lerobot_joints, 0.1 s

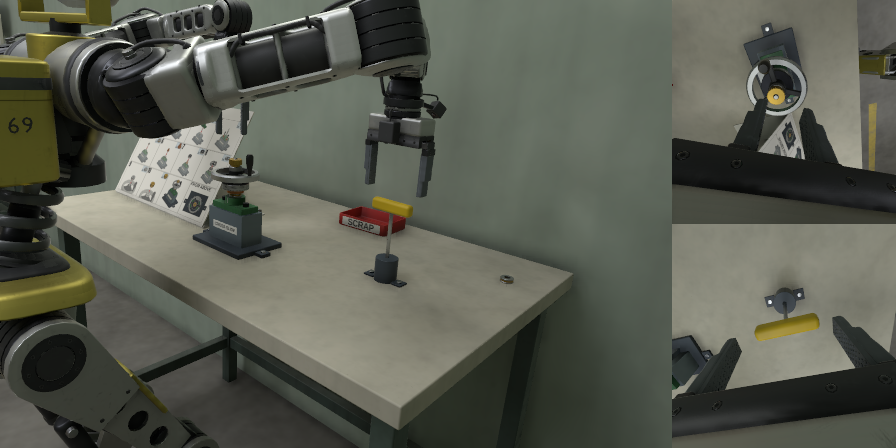R joints 121 55 -122 94 -73 83 -147, 465 -319 188, 0 0 -100, 0 -100 0, 104. L joints 106 18 -83 105 108 -97 -30, 348 9 251, 0 0 -100, -87 49 0, 38. Torso joints 364. Base. Camera -297 -838 388, 72 62 -30, 66 -74 6
{"right_j1.pos": 121.3, "right_j2.pos": 55.2, "right_j3.pos": -122.4, "right_j4.pos": 93.7, "right_j5.pos": -73.0, "right_j6.pos": 83.2, "right_j7.pos": -147.5, "right_grip.pos": 95, "left_j1.pos": 106.0, "left_j2.pos": 17.6, "left_j3.pos": -83.4, "left_j4.pos": 105.5, "left_j5.pos": 107.8, "left_j6.pos": -96.8, "left_j7.pos": -29.7, "left_grip.pos": 35, "t1.pos": 364.4, "forward.pos": 0.0, "left.pos": 0.0, "turn_left.pos": 0.0}

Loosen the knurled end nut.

{"right_j1.pos": 121.3, "right_j2.pos": 55.3, "right_j3.pos": -122.4, "right_j4.pos": 93.7, "right_j5.pos": -73.0, "right_j6.pos": 83.2, "right_j7.pos": -147.5, "right_grip.pos": 95, "left_j1.pos": 104.0, "left_j2.pos": 17.8, "left_j3.pos": -84.9, "left_j4.pos": 104.8, "left_j5.pos": 105.1, "left_j6.pos": -95.6, "left_j7.pos": -31.1, "left_grip.pos": 35, "t1.pos": 364.4, "forward.pos": 0.0, "left.pos": 0.0, "turn_left.pos": 0.0}
